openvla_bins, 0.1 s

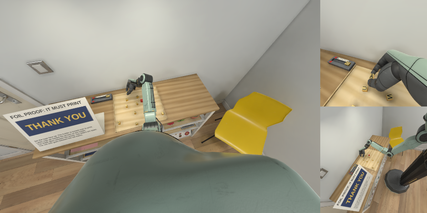R -270 -123 910, -53 66 53, -35 -74 57, 6, tips 20 39 149, 21 74 150, 9 54 78, -13 51 69. Base. Camera 791, 0 -52 -85

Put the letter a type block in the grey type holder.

110 129 128 128 131 131 0 128 128 128 128 128 128 128 128 128 128 128 128 128 128 128
